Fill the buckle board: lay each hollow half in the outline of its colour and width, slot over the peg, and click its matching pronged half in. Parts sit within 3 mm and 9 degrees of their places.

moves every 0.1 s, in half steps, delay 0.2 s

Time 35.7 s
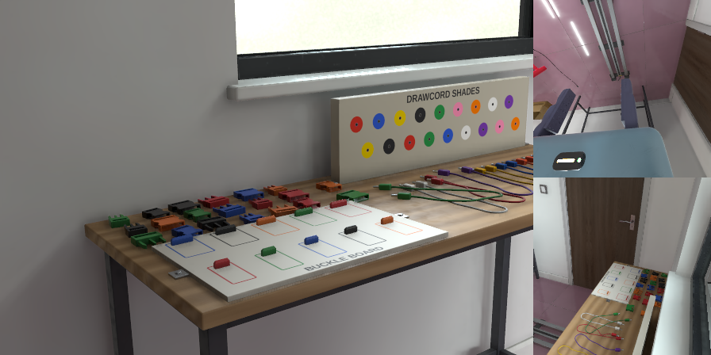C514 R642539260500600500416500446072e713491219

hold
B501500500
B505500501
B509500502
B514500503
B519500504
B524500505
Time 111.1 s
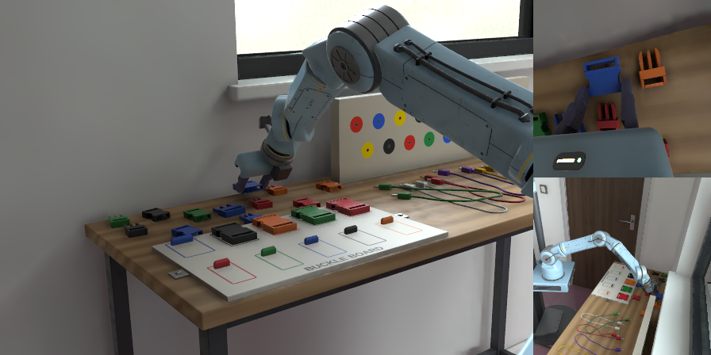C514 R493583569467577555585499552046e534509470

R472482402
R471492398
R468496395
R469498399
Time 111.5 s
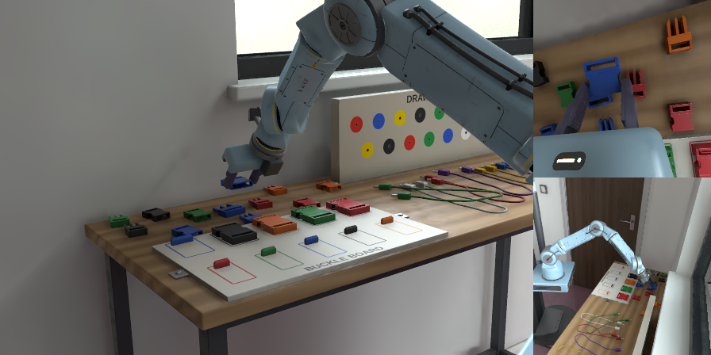C514 R487578549466576555585499553046e532496456

R469500399499498498500
R468502397
R470506396
R471508398498500501500
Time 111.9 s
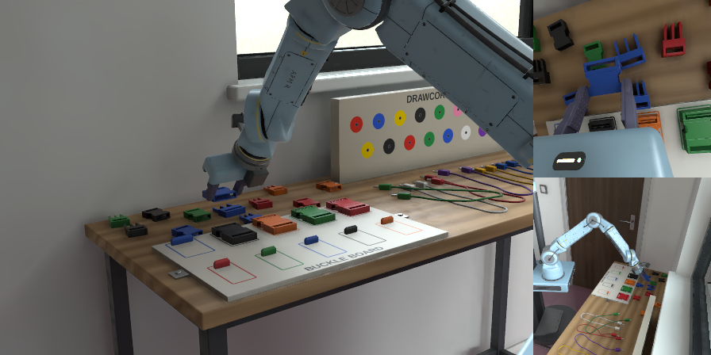C514 R480578526466577555584498554046e529489441

R469510399
R470514404500498500500
R473518414
R483518442
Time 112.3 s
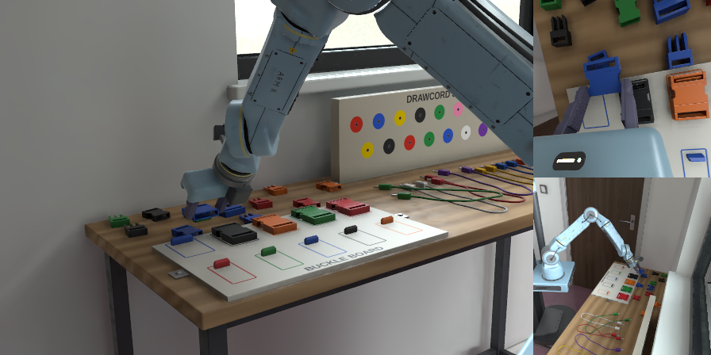C514 R474580504466577554584499554046e526485427

R489516463
R496510485
hold
hold
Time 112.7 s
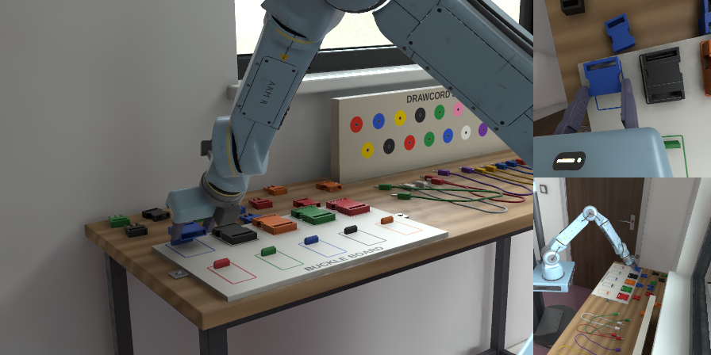C514 R471583495466576554584499554046e525485422

hold
R498504501
R498508501500498500500
R499512502
R501512502
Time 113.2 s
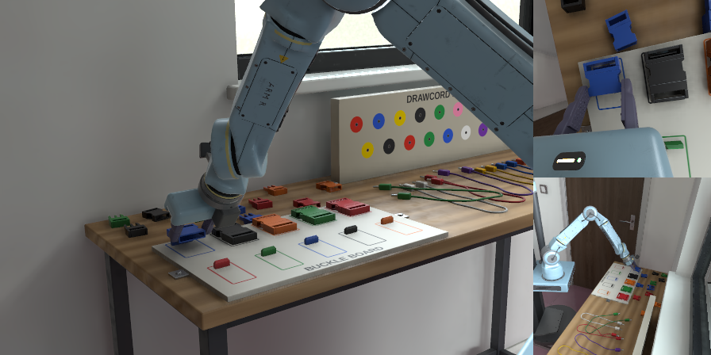C514 R471584495465577554584499555046e525486424

R498514499e500504515
R500512500e499506511
R500508500e500504506
Re501500502
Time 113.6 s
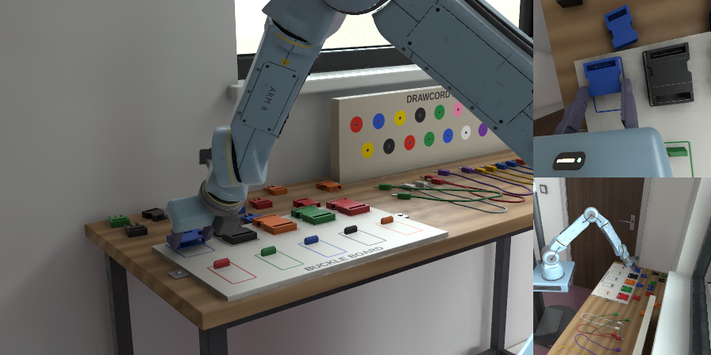C514 R470587495465577554583499555046e525486427

hold
hold
R500500500500500500510
R500500500500500500508
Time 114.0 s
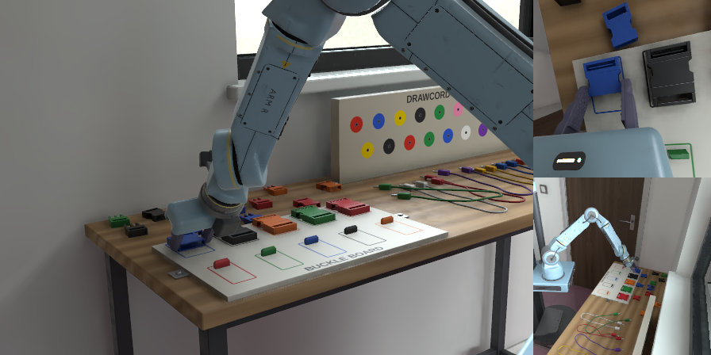C514 R471587495465577554583499555046e525487427

hold
hold
R500498500
R502486501
R504474507
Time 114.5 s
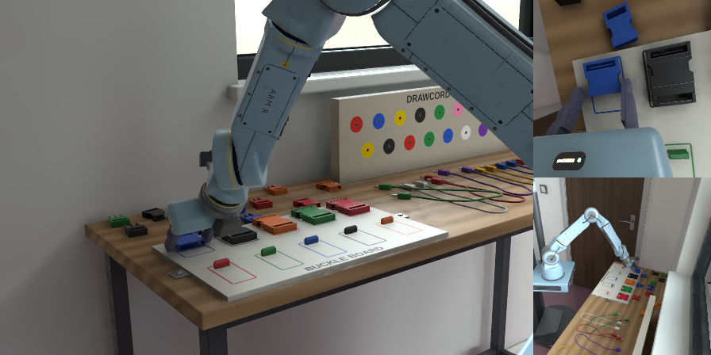C514 R471587495465577554583499555055e525486427

R512468534498500499500
R519472565493498496500
R525480586489496491500e490520530
R527490594487494489500e489528549
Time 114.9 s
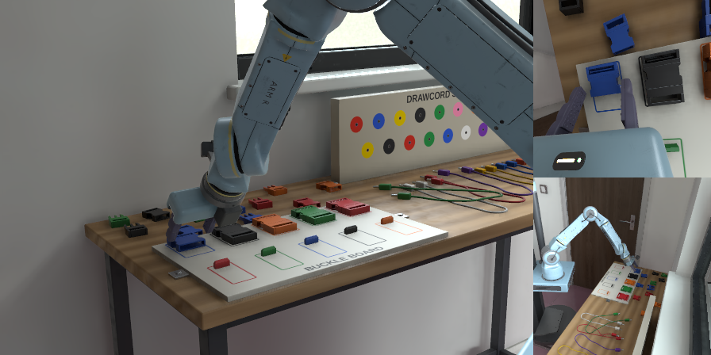C514 R472581500466578553583499555055e525486425

R526496599486494487500e491534563
R526502599486494487500e496540572
R528506598485494490500e500546579
R525508593485494490500e503552582
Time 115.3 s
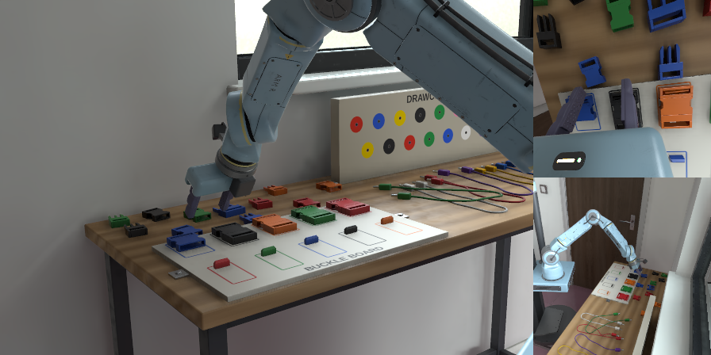C514 R478579521471585543581498559055e523494438

R524510589485494490500e505556584
R521516581485494490500e509560581
R516518556490496493500
R507516531493498496500
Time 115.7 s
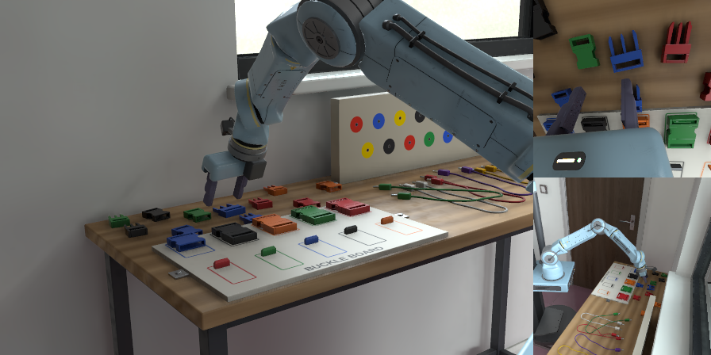C514 R484582541477592531578498563055e524506456

R502508514
hold
R500498500
hold
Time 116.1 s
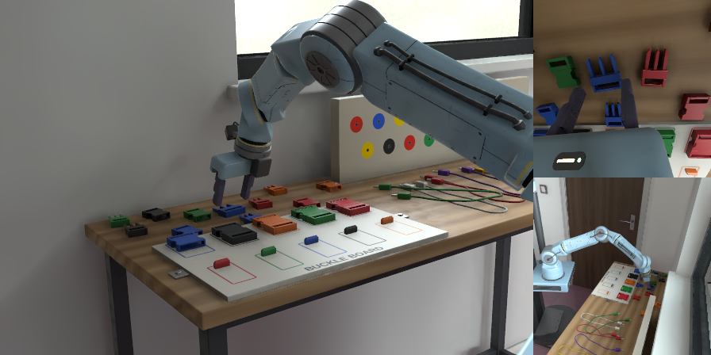C514 R485584547479594527577499564055e525510461

R500502500
R499510498500498500500
R499520498
R500524500
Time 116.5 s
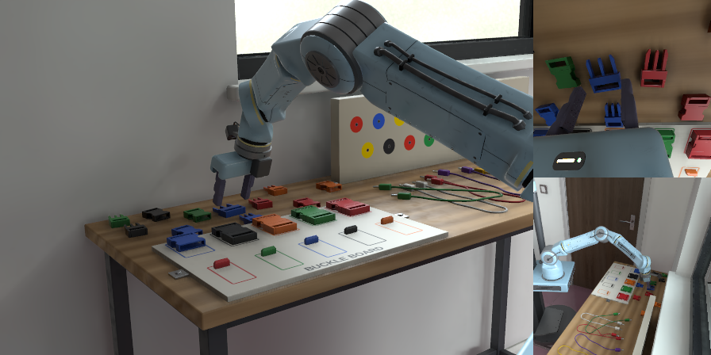C514 R485585547479594527576499564055e525511461

R498522501
R498514499
R497506497
hold
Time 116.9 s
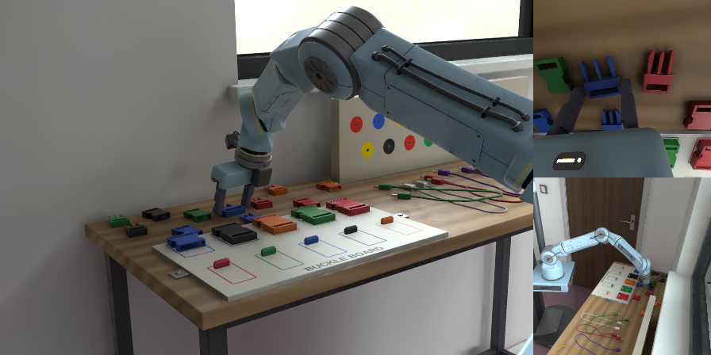C514 R485589547479594527576499565055e524513462

R498500499
R498500501500500500482
hold
hold
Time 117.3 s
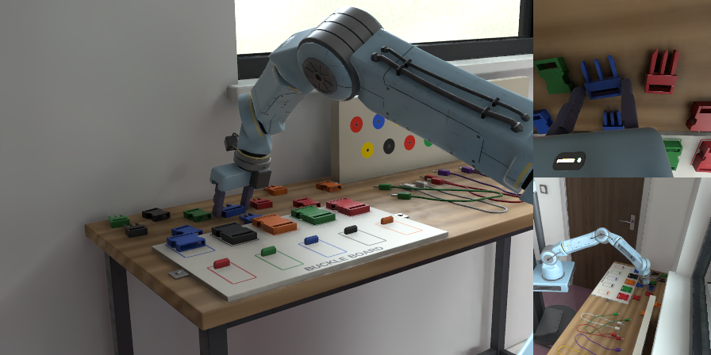C514 R484590546479594527576499565054e524513462

hold
hold
hold
hold
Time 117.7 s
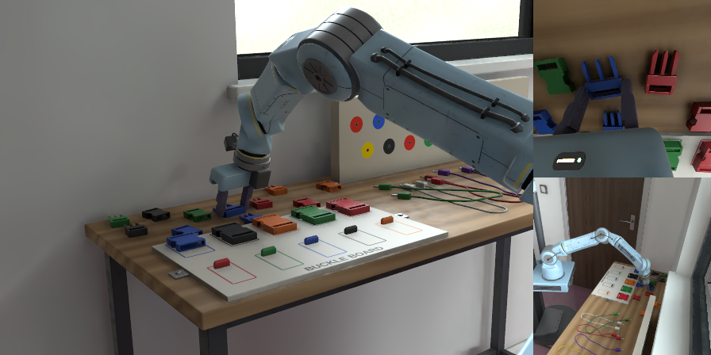C514 R484590546479594527576499565047e524513462

hold
R500480500
R500462494
R497454468
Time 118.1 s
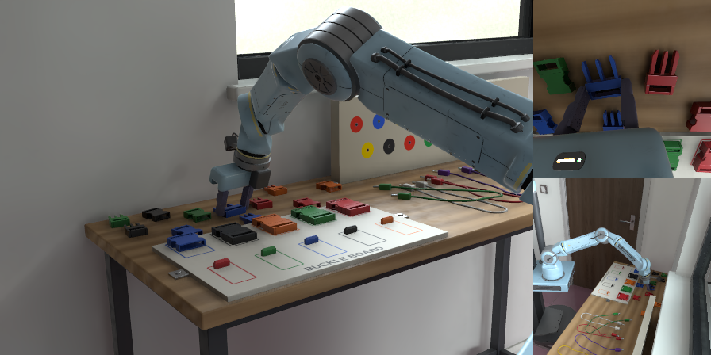C514 R484588546479594526576499565046e524512462

R495462441499502498500
R493472417499504498500
R492486407500506500500
R490494401500506500500
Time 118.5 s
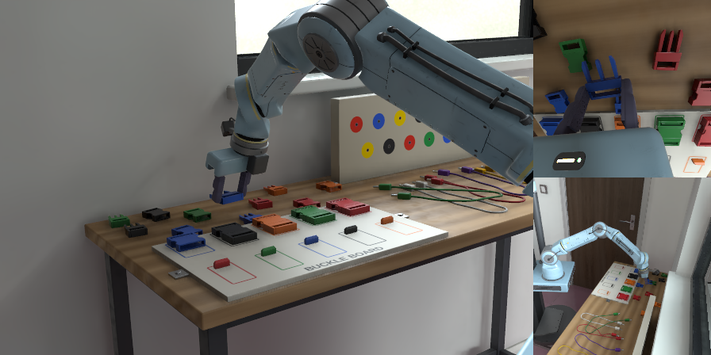C514 R483580535479594527577499564046e523502451

R490496401499506498500
R490500401499506498500
R489502399500506500500
R492504400500506500500
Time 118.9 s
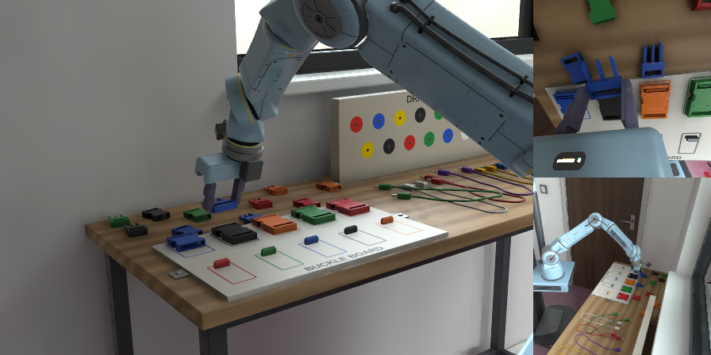C514 R481579513480594528580499560046e521493433

R493508402500506500500
R489514405498506501500
R491516417498504499500
R493516442499504498500
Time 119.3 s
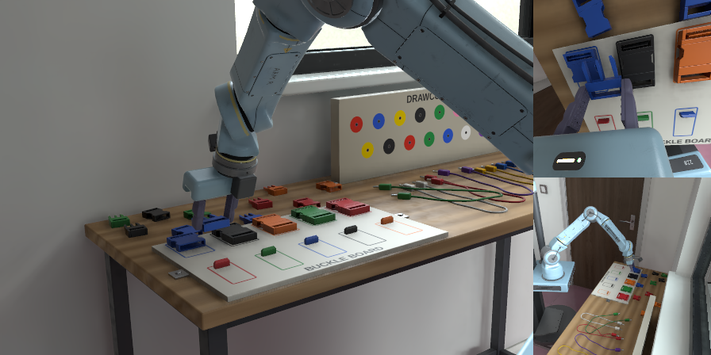C514 R479580492481594529582499557046e521488417

R496514466e490510465
R501510487e491510482
R501504496
hold
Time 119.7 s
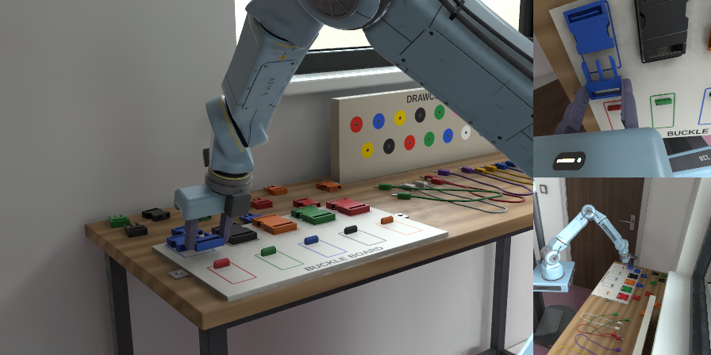C514 R478583483482594529583499555046e519489409

hold
R497508503
R495514506
R495518506
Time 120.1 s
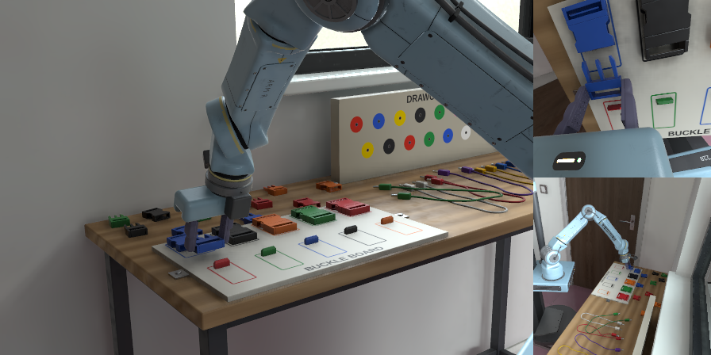C514 R478584483482594529583499555046e519490409

R497516505
R494512508
R491504513
R489502518
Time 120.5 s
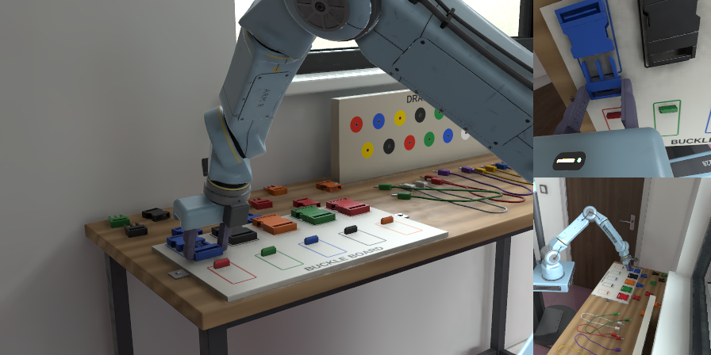C514 R477587485482594529583499555046e517492411

R486502523
R486502523500502500500
R487502520
R490502515
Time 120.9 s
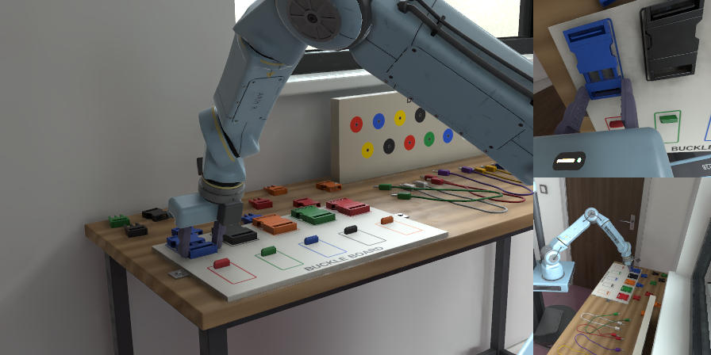C514 R474587489482594529584499555046e515495414

R493502512
R496502507
hold
hold
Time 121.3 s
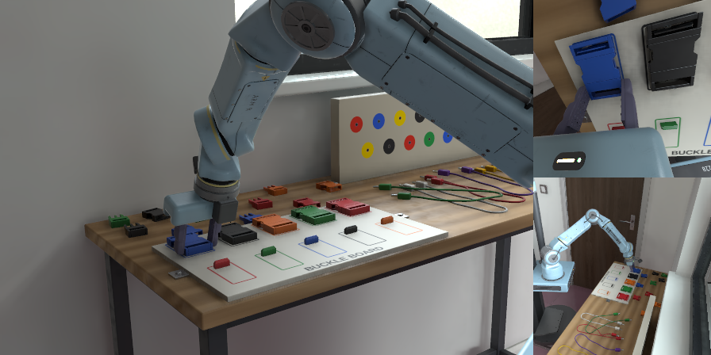C514 R473587491482594529583499555046e515496415

R502500499
R504500493
R506500492
hold
hold
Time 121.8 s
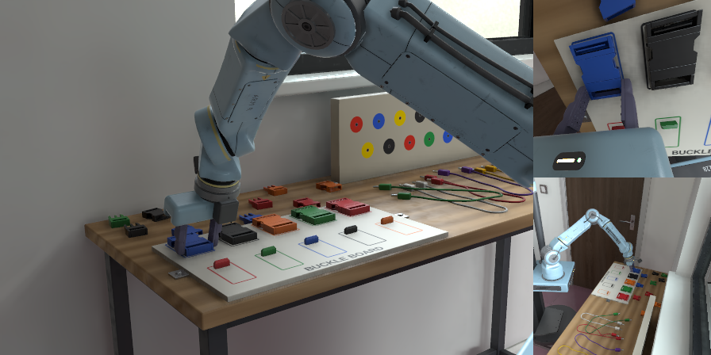C514 R474587490482594529584499554046e515495414

hold
R504500493
R511500482
R517500472499498498500
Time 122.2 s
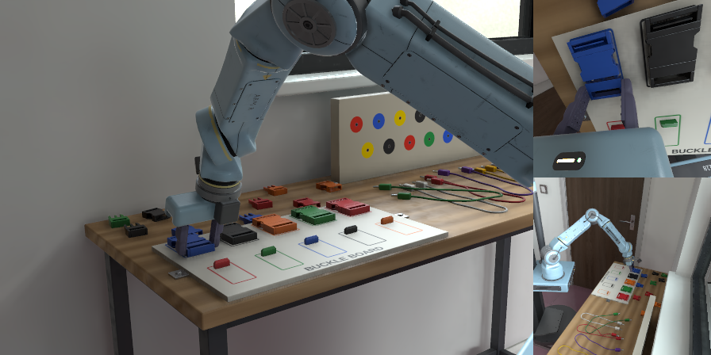C514 R474587489482594529584499554046e515495414

R517500472
R513498480
R509498487
R501500498
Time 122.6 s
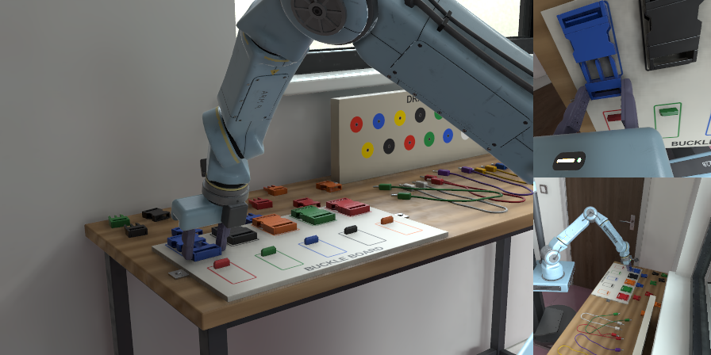C514 R478587484482594529583499555046e517492410

R496502507
R493504512
R491502513
R489502518
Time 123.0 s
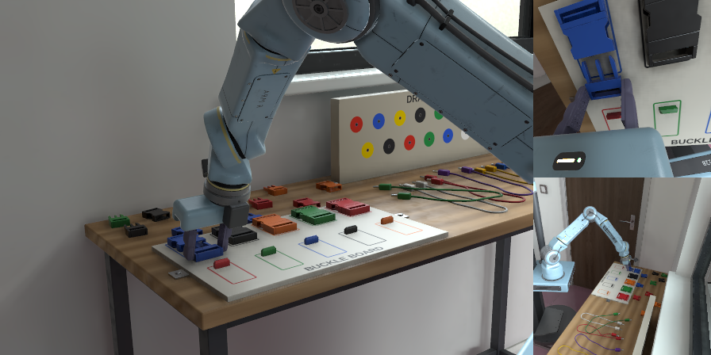C514 R477587485482594529583499555046e517492411

R486502523
R484502523
R487502520
R490502515500500500500
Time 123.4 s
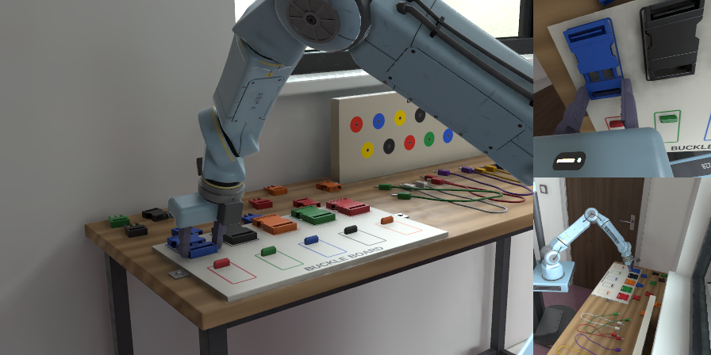C514 R474587489482594529583499555046e515495413

R493502512
hold
hold
R500502500
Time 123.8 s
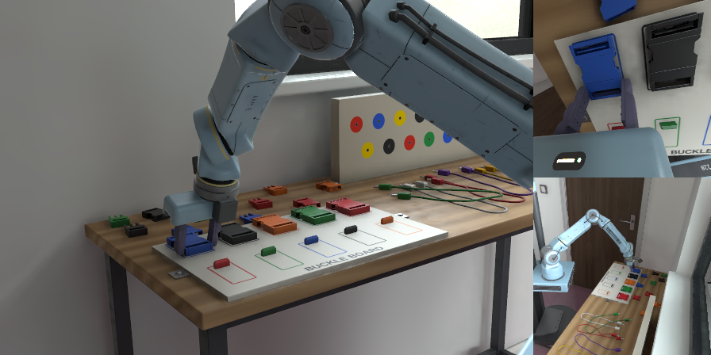C514 R473587491482594528583499555046e514496415

R504500493
hold
R503502495
hold
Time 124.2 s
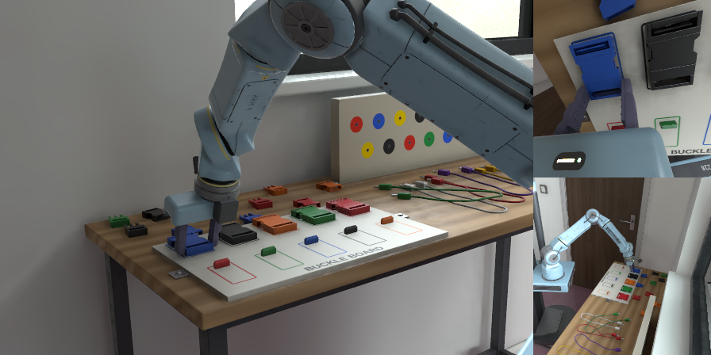C514 R474587490482594529583499555046e515496414

hold
R505500490
R511500482
R517500474
R519500472
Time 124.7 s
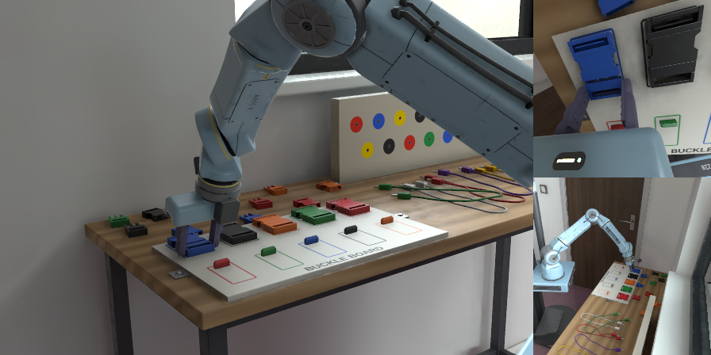C514 R475587489482594529583499555046e515494413

R514498477
R507498490
R500500500
R495502506
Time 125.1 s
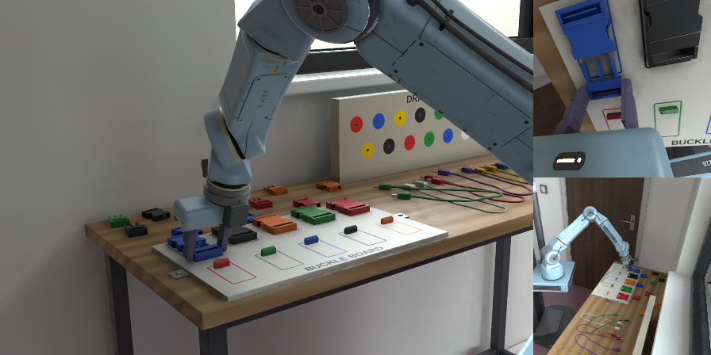C514 R478587484482594529583499555046e518491410

R493504510
R492502515
R489502518
R486502523
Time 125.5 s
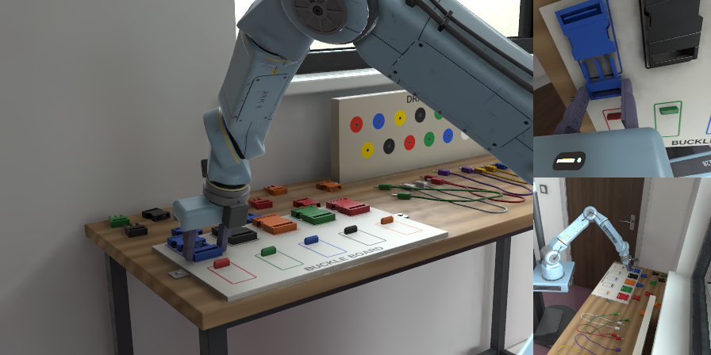C514 R477587485482594529583499555046e516493411

R484502523
R487502520
R490500515
R493500512
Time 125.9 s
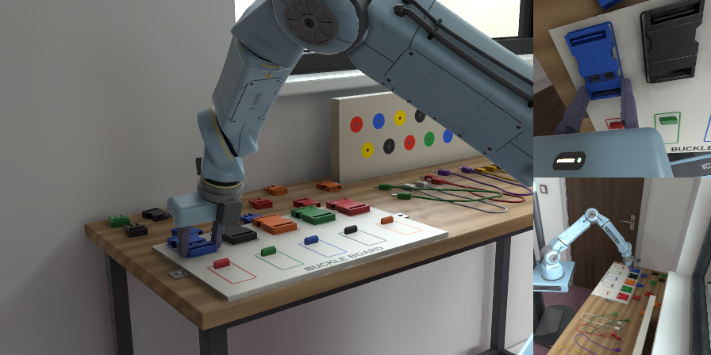C514 R474587490482594528583499555046e515496414

R496500507
hold
hold
R500502500
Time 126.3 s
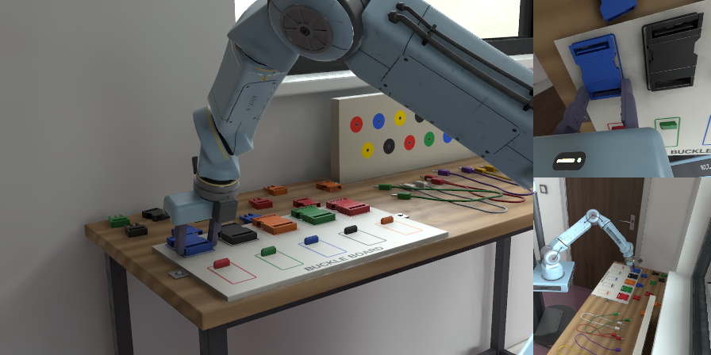C514 R473587491483594528583499555046e514496415

R504502493
R506500492
hold
hold
hold
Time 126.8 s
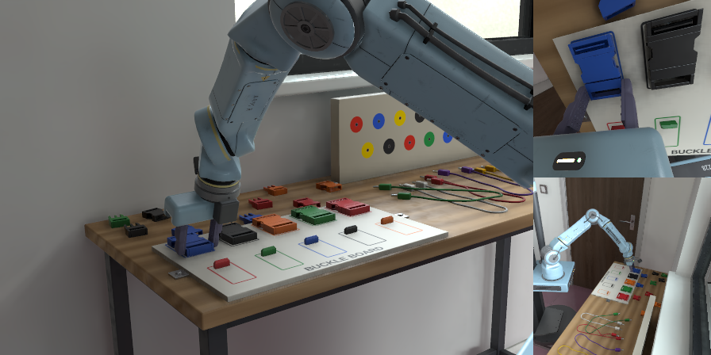C514 R474587490482594529583499555046e515496414

R504500491
R511500482
R517500474498500499500
R517500472
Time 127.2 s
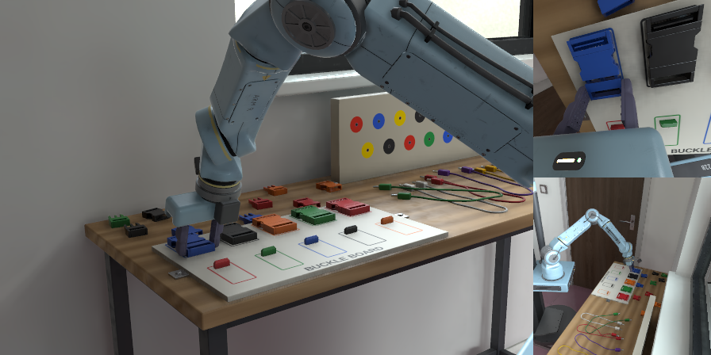C514 R475587489482594529583499555046e515494413

R513498480
R509498487
R502500499
R495502506
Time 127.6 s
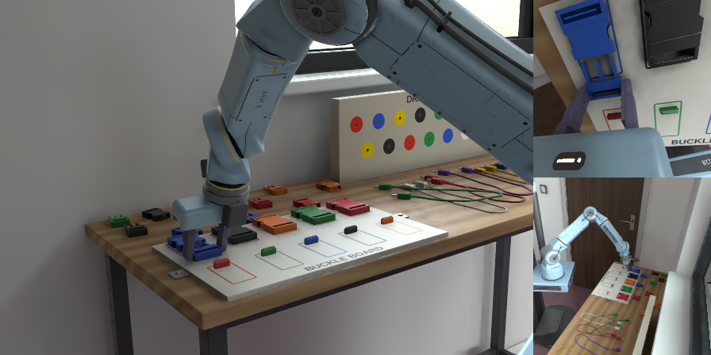C514 R478587484483595528583499555046e517492410

R493504510
R491502513
R489502518
R484502523
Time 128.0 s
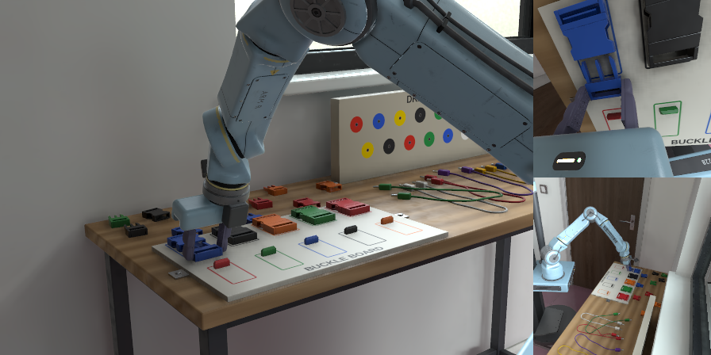C514 R477587485483595528583499555046e516493411

R484502525
R488502522
R490500517
R493500510
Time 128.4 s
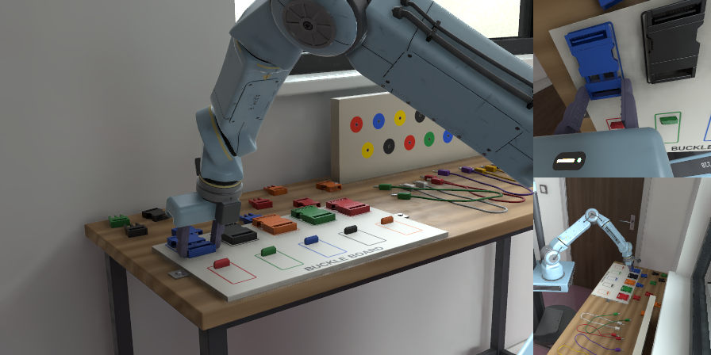C514 R474587490483595527583499555046e514496414

R494502508
R494502508502500501500
hold
hold
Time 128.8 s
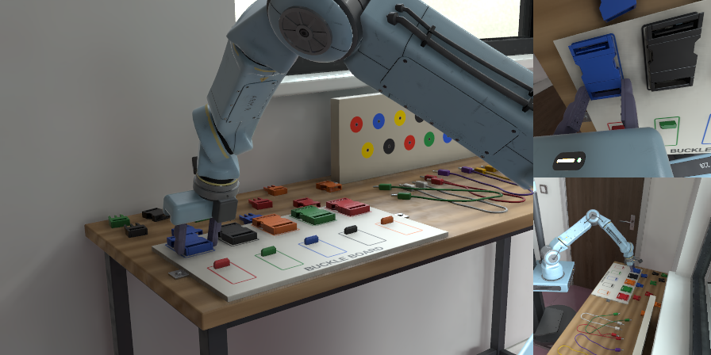C514 R473587491483595527583499555046e514497415

R499500502
R501500498
R503500497
hold
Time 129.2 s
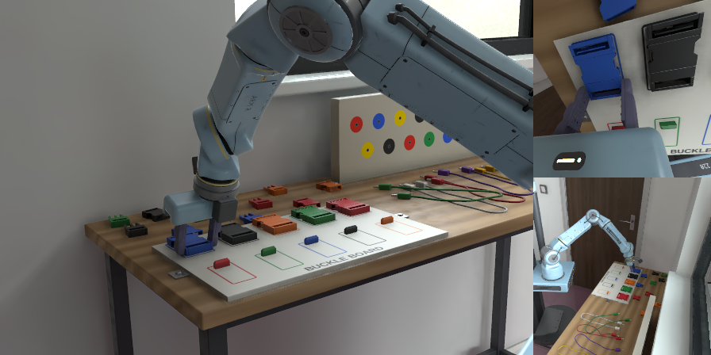C514 R473587491483595527583499555046e514497415

hold
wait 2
R500500500
R500500500499500498510
R500500500499500498507
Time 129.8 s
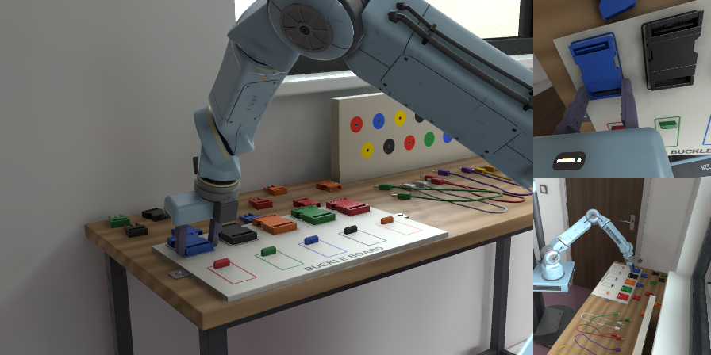C514 R473587491482594528583499555046e514496414

hold
hold
R498498501
R501486502
R507472508
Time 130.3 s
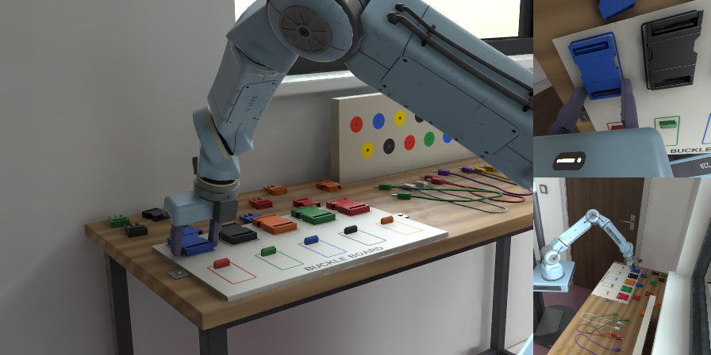C514 R473587491483595528583499555054e514497414

R524464533502500501500e524474524
R540466559504500505487e531470543
R552472579506500507500e532474553
R555482582510498505500e532478560
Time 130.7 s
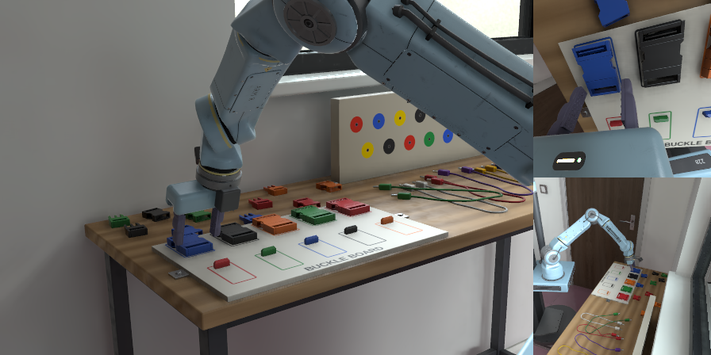C514 R477581495482594529583499555054e518492419

R558488585512498507500
R558492585511500509500
R559492587511500509500
R558494585512498507500
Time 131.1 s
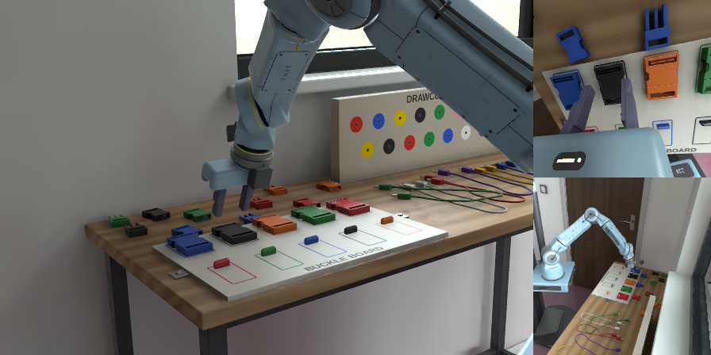C514 R489578513477591535583499556041e526488432

R557496583512498507500
R556496586511500509500
R555496584511500509500
R558498585512498507500
